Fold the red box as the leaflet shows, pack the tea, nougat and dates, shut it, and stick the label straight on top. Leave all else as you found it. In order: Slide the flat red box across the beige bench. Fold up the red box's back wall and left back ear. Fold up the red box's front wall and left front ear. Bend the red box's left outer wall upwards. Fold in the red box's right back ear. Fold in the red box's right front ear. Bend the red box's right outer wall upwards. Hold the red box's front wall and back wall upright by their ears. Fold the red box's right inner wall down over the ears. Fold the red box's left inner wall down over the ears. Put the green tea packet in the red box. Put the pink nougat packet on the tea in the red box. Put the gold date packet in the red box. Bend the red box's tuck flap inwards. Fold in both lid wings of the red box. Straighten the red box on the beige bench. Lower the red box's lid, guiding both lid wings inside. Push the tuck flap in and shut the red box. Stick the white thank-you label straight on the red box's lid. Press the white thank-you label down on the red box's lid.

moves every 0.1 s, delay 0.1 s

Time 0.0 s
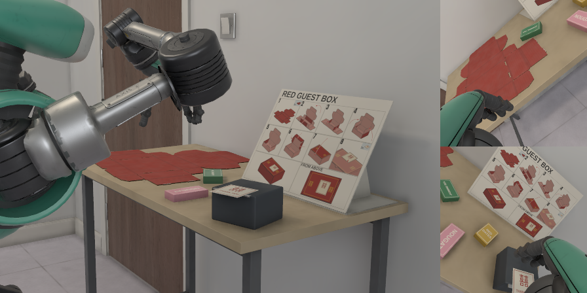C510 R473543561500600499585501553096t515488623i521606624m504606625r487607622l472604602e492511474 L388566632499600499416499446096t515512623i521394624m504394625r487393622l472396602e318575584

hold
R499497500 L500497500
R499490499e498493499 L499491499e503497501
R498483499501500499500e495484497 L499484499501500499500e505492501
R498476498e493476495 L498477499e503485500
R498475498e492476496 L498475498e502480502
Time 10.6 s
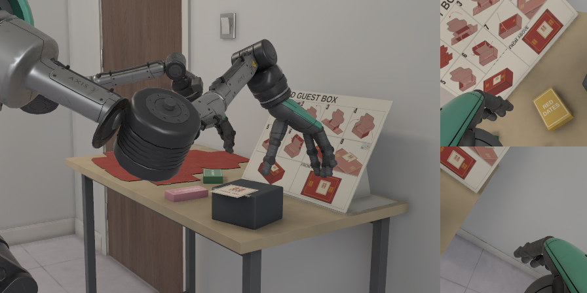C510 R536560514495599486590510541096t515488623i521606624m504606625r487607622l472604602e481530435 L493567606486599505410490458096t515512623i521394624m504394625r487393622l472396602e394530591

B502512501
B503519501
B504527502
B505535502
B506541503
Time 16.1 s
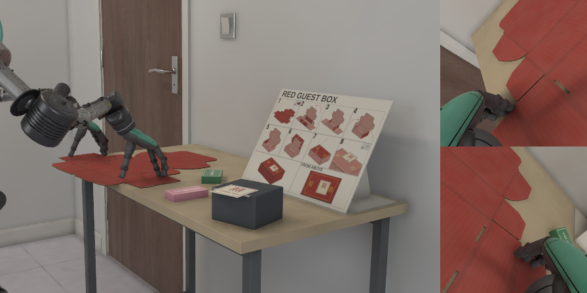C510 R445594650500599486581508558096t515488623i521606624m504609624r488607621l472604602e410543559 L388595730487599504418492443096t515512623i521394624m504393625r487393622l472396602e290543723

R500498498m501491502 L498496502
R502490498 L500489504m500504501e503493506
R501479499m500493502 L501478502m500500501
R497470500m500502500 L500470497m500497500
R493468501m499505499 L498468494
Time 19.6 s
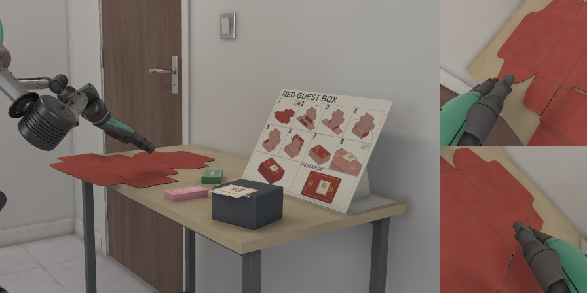C510 R424589664508600502569493572027t555604575i527641600m504650606r482645597l460622587e407547559 L392588743501600502402502481029t556396574i527357597m504347602r482355597l461380588e284535729

R462523528511489495500l500499500 L510517536499523490500
R462522528511489495500m500503496e484516507 L510518537499523490500
R463522527510490494500m500499500e484515508 L510520535500522490500
R466522524509491495500l499503496 L509524530500520491500
R476523517507493496500m500504495 L506527518500513494500
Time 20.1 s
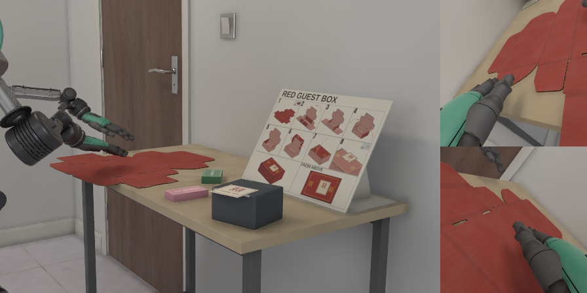C510 R405601679516596522553473580026t555604575i527641600m504648609r482645597l461619590e398556564 L398599760518598495404519522029t556396574i527357597m504347602r482355597l461380588e298538726

R488524509506496497500 L502528506
R495521504504498498500 L499519501501501500500
R499517501503499498500
R502512502506500496500m500499500 L500500501
R504511503510501493500i500502497m500502497 L500500501
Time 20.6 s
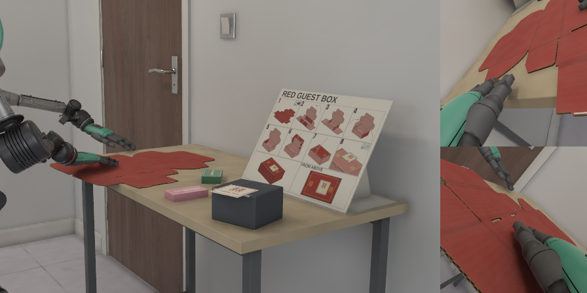C510 R402611682520593532548462579028t555604575i527642599m504652604r482645597l461620589e391560564 L398606762520598494406521526029t556396574i527357597m504347602r482355597l461380588e305540724

R505509504512501490500e480510497
R505507505513500488500m500503495
R505503504511500489500t501500500i500503496m500500499
R504502503509500490500m500499500
R505501503508500490500t500501500m500503496
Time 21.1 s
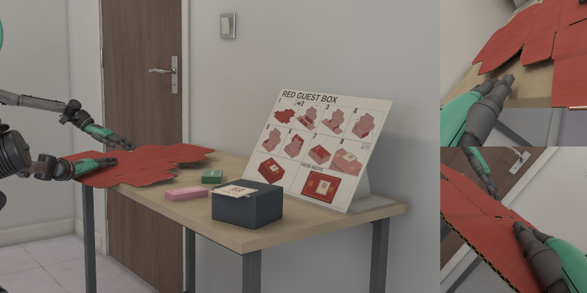C510 R404613685535580549540440570027t556604574i526641600m504650607r482645598l461620589e383564562 L398606762520598494406521526029t556396574i527357597m504347602r482355597l461380588e305540724

R505501502507500490500i500502497
R505500502507501491500t499500500m500505493
R505499502507501493500t499500500m500499500 L502501499500500499500
R504499501504500495500m500503496l500503497 L515505488499502495500
R502500501m500499500 L530511475497503490500
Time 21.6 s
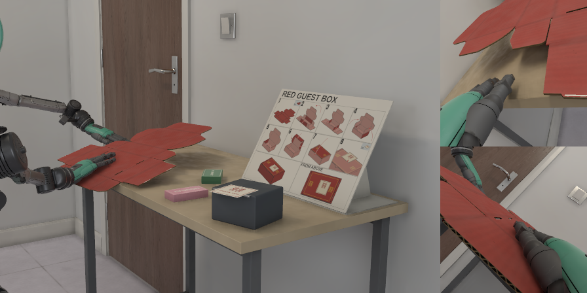C510 R406612686545567558530427561025t554604574i526641600m504649607r482645598l460620588e380565564 L399607761521598494406522526029t556396574i527357597m504347602r482355597l461380588e305540724

Rt501500500m500505494 L538511466496504490500
Rt500501500l500500499 L538507463497505492500
Rt501500500l500500499 L534503463499504494500
Rl499500500 L529501465499503497500
Rt501499501m500499500l500499500 L518500478
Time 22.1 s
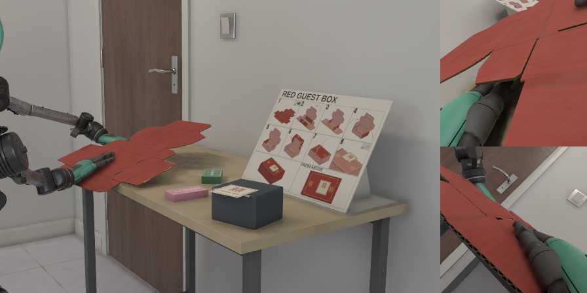C510 R406612686546567558529427562027t556604574i526641600m504651605r482645598l461621588e380565565 L420611741535593487413537532029t556396574i527357597m504347602r482355597l461380588e320545714

Rt501499501l500500499 L507500492
Rl500502497
Rm500505493
R502501499500501501500m500506492
R501501497495501505500t499500500
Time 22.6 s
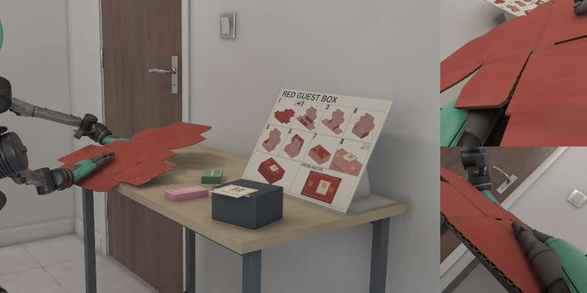C510 R406612686546567558529426561027t557603575i526641600m504649607r482645598l460623585e380565565 L422611739535593486413537533029t556396574i527357597m504347602r482355597l461380588e321545713

R499500495490502510500m500503495
R497498494487502513500t498501500m500499500
R496497494486501514500i501503496e511495496 L500499499
R496498494485500515500m500503496e522491500 L501499498m500500501
R496501494485500515500t500500499i500503496e525491504 L503500496m501500500
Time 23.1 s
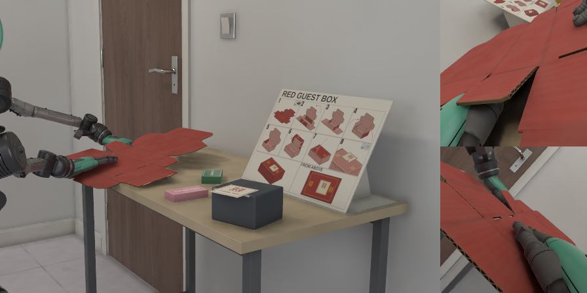C510 R403611683532584543542447573027t555604575i527642599m504651605r482645598l460623585e380564562 L421611739535593486413537533029t556396574i527357597m504347602r482355597l461380588e321545713

R495503495485500514500t501500500i500502496m500502496 L503500497500500499500
R496504496486500512500i500501497 L502499498
R497506497490500508500i501497502m501497503
R498509498493500505500t499500500i502499498m502496503 L501496500
Ri502497501r501498503 L500491499501503500500i500499499
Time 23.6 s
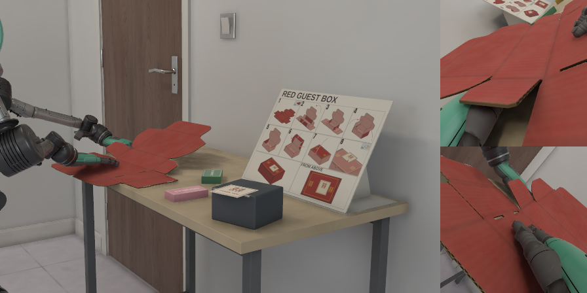C510 R401611681517595527550468581033t556604574i526646594m503657598r481647595l460623585e389561564 L422611738535593486413538533029t555396575i527357597m505347602r482355597l461380588e321545712

Ri502499499m502497502r502497504 L499485498501507501500
Ri502499499m503497501 L498482496500509501500
Ri502498501m503496504r502494507 L497482494500509501500t501499498e499491509
Ri502497503m503494506r502493509 L495484493500510502500e496492509
Ri501497504m502494508r502492509l500498502 L493486492501510503500t502499497e495495508
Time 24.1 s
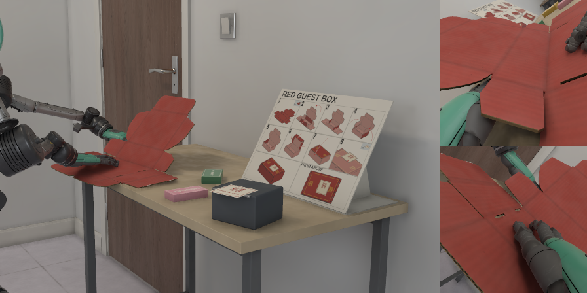C510 R401611681517595527550468581033t555604574i528646590m504658594r482649592l461624584e389561564 L421605736532593483418536544030t553396576i527356596m505347602r482355597l461380588e321543715

Ri500497504m501494508r501493508l499499502 L490489490501509503500e492499506
Ri500497504m501494508r500493508 L489491490501507503500t503500497e488500506
R501507499i499497504m501494508r500492509 L486494490502503503500t503500498e479504507
Ri499497505r500492509 L484497489502499502500t505501498e470507508
Rm500494508r500491509l500500499 L482499488501497502500t506502499
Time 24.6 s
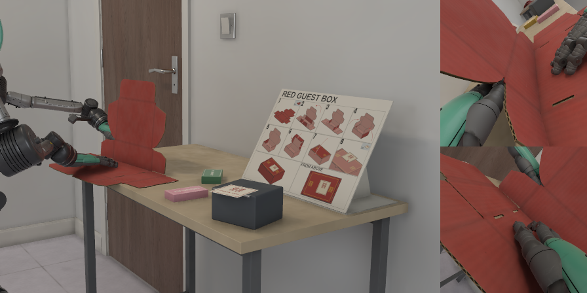C510 R401611681517595527549468581031t555604574i528644594m505656598r483646596l460623586e389561564 L414599731525595483421530553028t552394573i527356596m505347602r482355597l461380588e312543719

Ri499497505m500493508 L482502488501496503500t507502499
Rr500492509l501500500 L482505489502496503500t506502500
Ri499497505m500493508r500492509 L483508488502497502500
Rm501493508l500502498 L484511489501498501500t508504500
Ri499497505m500493509r500492508l500502497 L486514490501499501500t508504501
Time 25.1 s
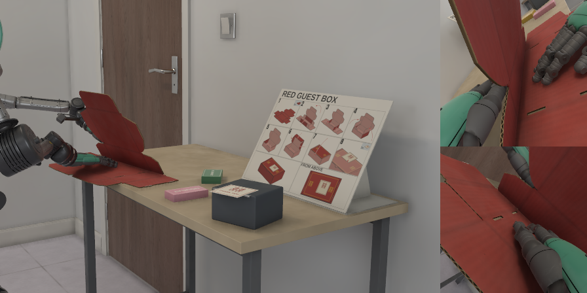C510 R401611681517594528549467581031t555604574i527644596m505655600r483645597l461621588e389561564 L406601725522597487416525549027t552394573i527356596m505347602r482355597l461379588e301544721

Rl499502497 L492510495t509504501
Ri499498503m500492509 L496506499501500500500t507503501
Ri499497504m501493508 Lt509504502
Ri499497503m501492509 L499505500t510505502
Ri499497504m501493508r500493507 L500504501t511506503
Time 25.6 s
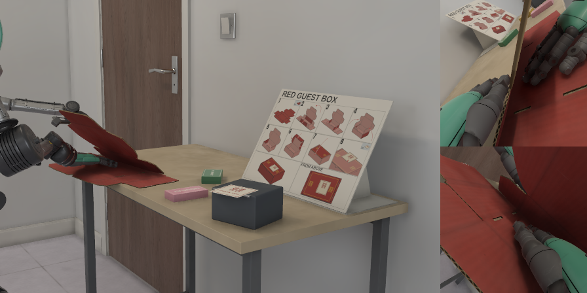C510 R401611681517594528549467581030t555604574i527644597m504654601r482644598l460621588e389561564 L404603723521597487415525547027t551394573i527356596m505347602r482355597l461379588e296546721

Ri499498502m501494507 L509498509501503499500t512507503
Rm501493507 L519492521500506498500
Rm501492508 L520491534500507498500t509505502
L515493542501507500500t503502501
Ri499497503 L501498545503504502500t502501500
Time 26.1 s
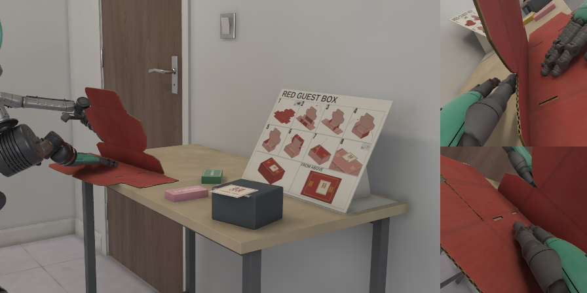C510 R401611681518594528549467581030t555604574i527644596m504654601r482644598l460621588e389561564 L410599736522596484420527554034t563400576i527356596m505347602r482355597l461379588e311542721

R502509499m501491509r501494506 L488500544504500504500t502500499
R504500503i499496503 L478504542504498505500t501499499
R507488508 L475504539504498505500t494497499
R507476508i499497503 L473506527504497505500t496498499
R505468504496499503500i500501500r500501499 L473508514503496505500t494497500
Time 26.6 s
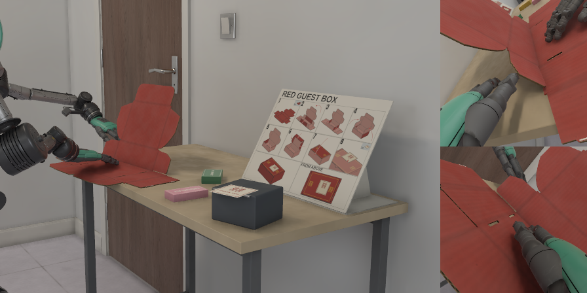C510 R402605683516596525550471582024t555604574i526640600m505646609r483639604l460621587e392560566 L399600755514599491418517554031t559398574i527356596m505347602r482355597l461379588e313536724

R508470496492492502500i501502499m499504496r499505495e528481501 L480506504502497503500e478502506
R514477490487483502500i501503497m499507493r499505494e540471499 Le490499504
R518482487485479503500m499507493r500504496e542465500 L499500499
R519484487484478504500e537465502 Lt500500499
R520482488484478503500
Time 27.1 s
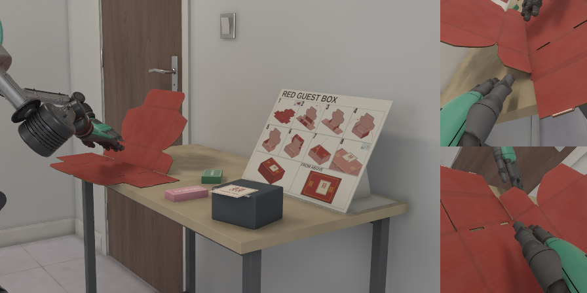C510 R409593678508599507525491596029t555604574i527643597m504653602r483645597l460621587e409546567 L394602757512599493416514552030t556396575i527356596m505347602r482355597l461379588e307537726

R518482488484477503500 Lt499500500
R518482488485477503500
R518483488485478503500
R519486488487477503500
R518491490490477504500
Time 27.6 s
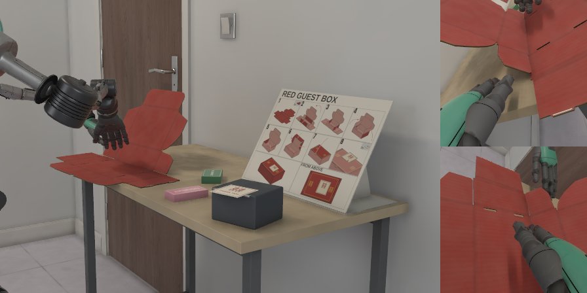C510 R419585671506598483483518597029t555604574i527643597m504653602r483645597l460621587e420533573 L394602757512599493416514552030t555396574i527356596m505347602r482355597l461379587e307536726

R517504496501478506500 Lt501500500l500500499
R516518501511480509500
R516527502517482510500 Ll500500499
R516528504519483510500 Ll499497496
R516528505519483509500
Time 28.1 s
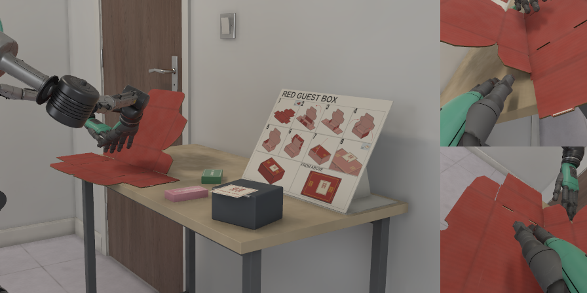C510 R427593672495600501448496585029t555604574i527643597m504653602r483645597l460622587e417537575 L394602757512599493416514552030t556396575i527356596m505347602r482355597l461381590e307537726

R515527504517484508500l500502497
R509518503511490505500
R503507501505496502500
hold
hold
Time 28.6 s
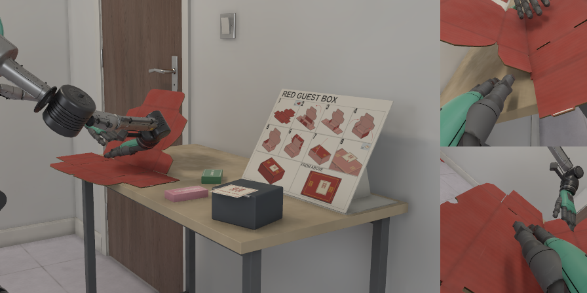C510 R431601674485597517437477574029t555604574i527643597m504653602r483645597l461621587e414541581 L394602757512599493416514552030t556396575i527356596m505347602r482355597l461380588e307536726

hold
hold
R502510501500499500500 L497502494500498500500
R503519502500498500500 L495503487500497500500
R502522502 L493504483500497500500
R501519501 L493503484499497500500
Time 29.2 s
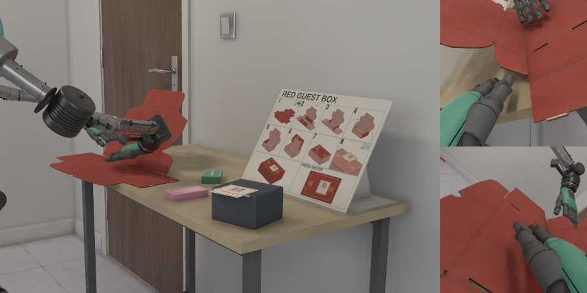C510 R432605674485597517436477573029t555604574i527643597m504653602r483645597l461621587e413542584 L393603754512599493414514550030t556396575i527356596m505347602r482355597l461380588e303538726

R500518500 L495502489
R499519499 L497500494
R499517499r499498502 L488499488500502500500
Ri500497504r499496505l500501498 L478498478500504500500
Ri500495507r499496505 L476496472500507500500
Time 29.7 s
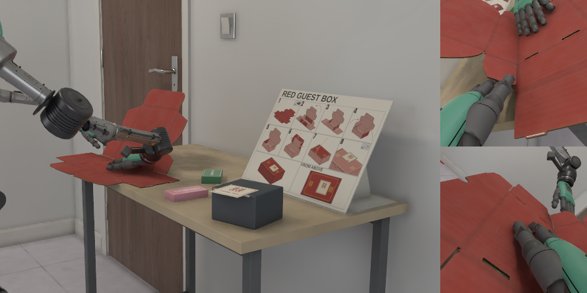C510 R432611675483596522436472572034t555604574i527648591m505659595r483649592l461623586e411544589 L388603746512599493414514549030t556396575i526356596m505347602r482355597l461380588e290540726

Ri500494508r499495506l499500499 L480494470499510500500
Ri500495507m499493508r499494507 L489494468499510500500i501500500
Ri500493509m500493509r499494507l499500498 L497495466499508500500i502500500
Ri500492509m500492509r499493508l499500498 L505497464500500500500m500500501
Rm500492510l499501497 L512499463499492500500e494500500
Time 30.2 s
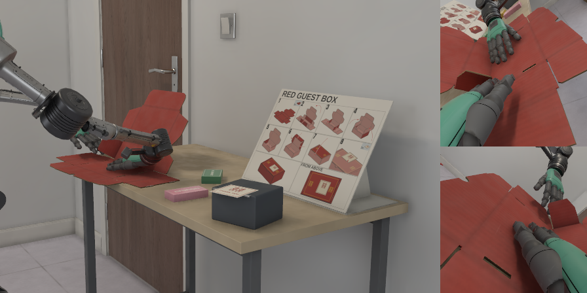C510 R432611675482596523436471571033t555604574i527647593m504658596r482648594l460622586e411544589 L381600729511599492421514560029t556396575i527357597m504348603r482355597l460380588e281539726

Ri500492509m500491511r499493508l500501497 L518500466499486500500m500499499
Rr499493508l500501496 L521502472499484500500
Ri500491509m500489512r499492509l500502495 L522502483499487499500i499500500
Ri500491509m500488513r499492509l500501497 L521502494499491500500
Ri500491510m500487514r499491509l500499501 L516501502500496500500r500499499
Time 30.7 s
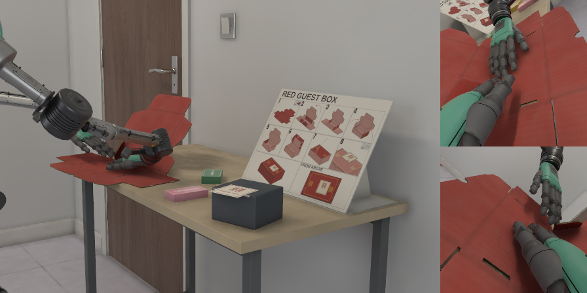C510 R432611675482596523436471571032t555604574i527646594m504657598r482647595l460623584e411544589 L390601715513599494410514542030t556396575i527357597m504347602r483356598l460379588e282541725

Ri500492509r500492509l500499503 L507502505
Ri500492509m500487514r500492509l500498503 L486501507500505500500
Ri500491509m500487514l500500501 L465500507500509500500
Rr499492508 L455501497499507497500r499500500
Rm499486514r499492508 L457503482497502495500
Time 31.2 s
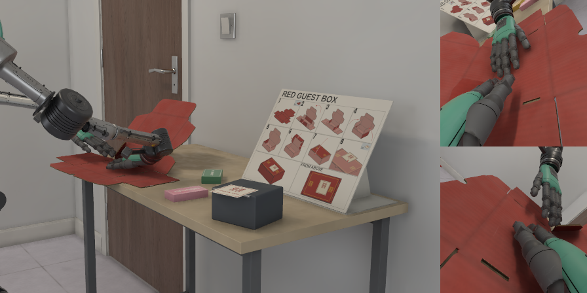C510 R432610675481595523436470571031t555604574i527644596m505655600r483645597l460622586e411544589 L387601717513599494412514544030t556396575i526357597m504347602r483355597l460379588e279539725

Rr499493507 L463505468496497493500
Ri500492509r499493507 L468506459496494491500
Ri500492509m500486513 L471506456495492490500
Rm500487512 L471505455495492490500
Ri500492508m500486513 L472505456495492490500
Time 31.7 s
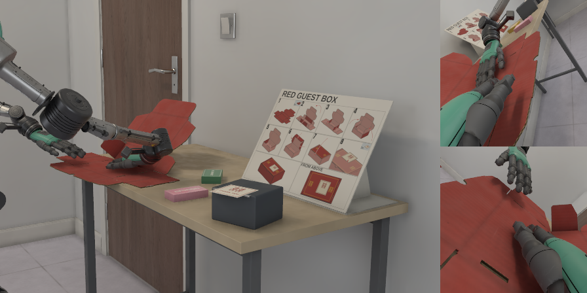C510 R432610675481595524436470571030t555604574i527644597m504654601r482644598l460623585e411544589 L368603700528595490413530538030t556396575i526357597m504347602r482355597l460379588e258531723

L475505457495492490500
Ri500493507 L478508458495492491500
Ri500492508r499494506 L480515459496493492500e477518464
L494526465497495494500e494525471
Rm500486514r500494506 L511536472e512535476
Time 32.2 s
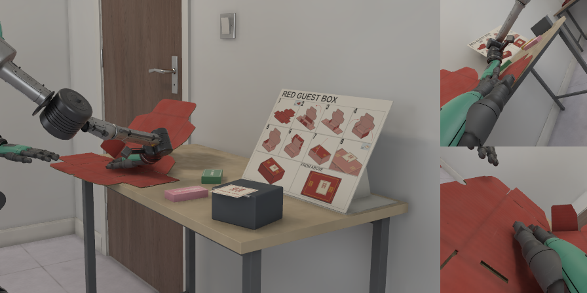C510 R432610675481595524436470571030t555604574i527643597m504654601r482644598l460623585e411544589 L355609674548587488416549522030t556396575i526357597m504347602r482355597l460379588e244537706

L530530484e522538481
Ri500492507m500485514 L541517494
L540506502
L534499507r499500500
L520497506r499499499
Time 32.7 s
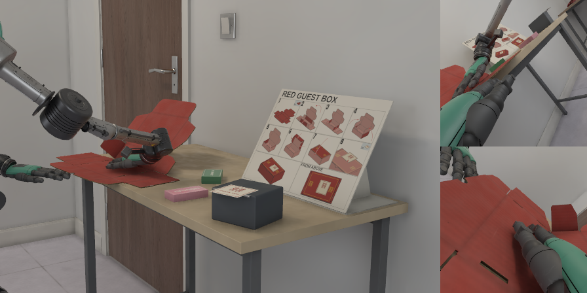C510 R432610676481595524436470571029t555604574i527643597m504654601r482644598l460623585e411544589 L371619669548587488416550521030t556396575i526357597m504347602r483356598l460379588e256553698

Ri500493508r500495505 L509497503
Rm500485515 L502499502r498499498
hold
Rm500484515 L501499501r498498497
L501492500500499500500r498498498
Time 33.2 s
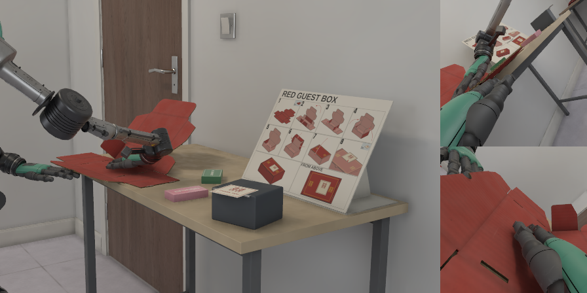C510 R432610675481595524436470571030t555604574i527644597m504655601r482645597l460623585e411544589 L375619669548587488416550521030t556396575i526357597m504347602r483357599l460379588e257554698

L501483499500498500500
L501479500500497499500r499497497
Rm499483515 L502480501500497499500r500496495
Rr499495505 L504480502500497500500r500496495
Rm499483516 L506480504501497500500r500495494
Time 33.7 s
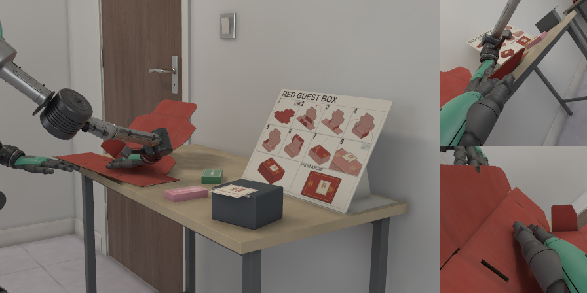C510 R432610676481595524436470571030t555604574i527644596m504654601r483644598l460623585e411544589 L375612669548587489415549518029t556396575i526357597m505347602r482359602l461380589e252556688

L508480506501497501500r499493493l499496494
Ri500490510m500482517r500495505 L510480509502497503500r499493492l498495493
Rt499501500i500489511 L512481511502497505500r499493492l498494492
Ri500489512m500481518 L514483514502498505500r498493492l497494491
Rt501500500i501489511m501481517 L516485515502499507500r496492490l497494490
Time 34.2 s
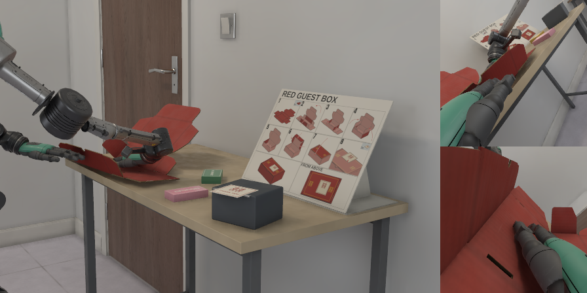C510 R432609676481595524437469571030t555604574i526644595m503654601r482644598l460623585e411544589 L377603672542590493411543515030t556396575i526357597m505347602r485359601l462381591e253559674

Ri501491509 L515489515502499510500r496494492l497496492
Rr501496505 L515493516502499512500r496495493
Rt501499500i501492508 L514498516501500513500r497498498l498500498
Rr501497504 L515504514501500510500r497500500l500501503
Rt499500500r501497503 L513512511500500506500r500504505
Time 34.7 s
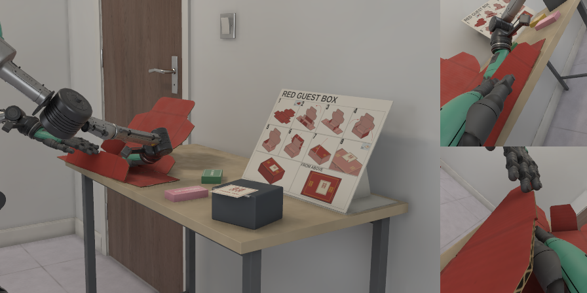C510 R432610676481595524437470571029t556604574i526642598m504653602r482644599l460623585e411544589 L384597680526596496405527515030t556396575i526357597m506346601r481349590l459376581e266566675

Ri501492508m501482516r501497503 L500511497499500497500m497501501r502505506l501501503
Ri501493507r501498503 L482505481497500488500r503505506l501501502e464488486
L468511475497501484500m497501501r503504505l501501501
Rr500498502 L462524478497502485500m498501501r503504505
Ri500493507r501494506 L460527496497504491500m501500500r502505506l500502503
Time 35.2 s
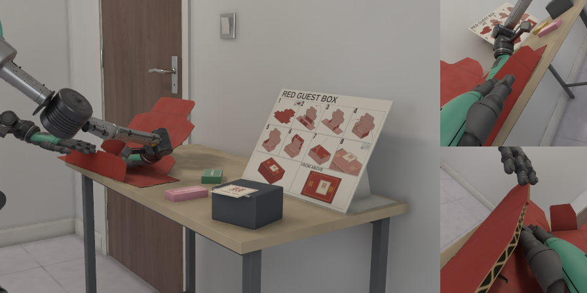C510 R432610676481595524437470571029t555604574i527643598m504654602r483645598l460623585e411544589 L381599676539592495409539515030t556396575i526357597m504347602r482350591l460374581e257562673

Rm501482516r500498502 L460521517498505498500m499500500r500505506l500502503
L467512531500509504500m496498498r500505506e491453580
Rr500499501 L475506535502513508500r500505506l500504505e507451577
Rr500499500 L480502539504516511500m495499499r500505506e511457557
Ri500494506r500499500 L481500543505518513500m494500500r500506507l500501501e509468535
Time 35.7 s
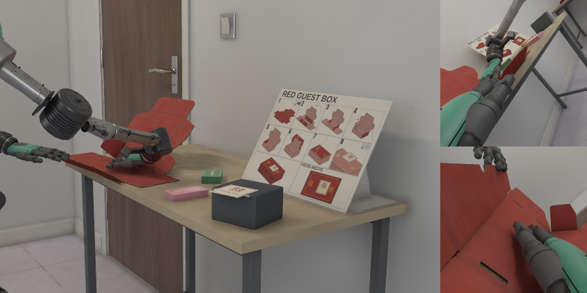C510 R432610676482595524437470572029t555604574i527643598m504653602r483644599l460623585e411544588 L363606682543590490415544529030t556396575i526357597m508347602r483354596l460377585e247540707

Rr500499500 L482498544505520513500l500499498
Rr500499499 L482498545506521513500
L482498544506519513500m492501502
Rr500495502 L484498540505517512500m492501501r502505506
Rr500497501 L494499535504513510500m493501500
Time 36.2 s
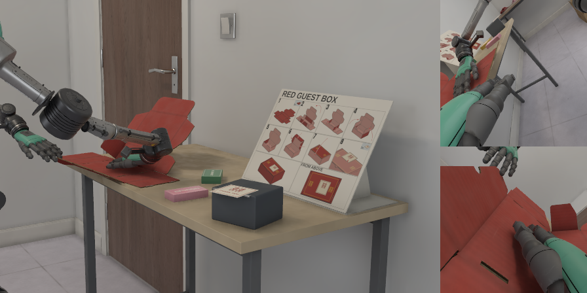C510 R432610676481595524437470572030t555604574i527643597m504654601r482644597l460623585e411544589 L351603705517598489427520566030t556396575i526357597m505346601r481356598l461378585e252528721

Rm501481517 L514500534502506506500m494500499
L533501534501502503500m493501501r502503504
Ri502494507r501500500 L545501532500503502500m490502503
Rm505481517r501499502 L551502525501506503500m486503505r501501501
Rm505482517r501501500 L553504513502509504500m485504506r501502502
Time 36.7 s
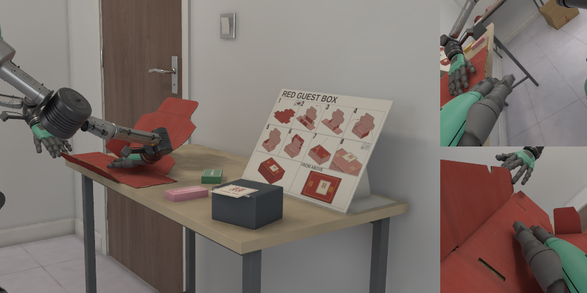C510 R433610675482596524438470573029t555604574i524643597m500653602r482643597l460623585e411544589 L360601719513598488437517576032t556396575i527357597m513342596r483356599l461377585e265538722

Ri505495505m506481517r501499502 L551500497501512503500m490502501r501502502
Ri504493506m506481518 L549499481501514502500m487501501
Ri505494506m507481517r500498503 L541501477502512501500m484500499r500497496
L524502487m483499498r499495495
Ri505494506m508481517r500498503 Lm484498497
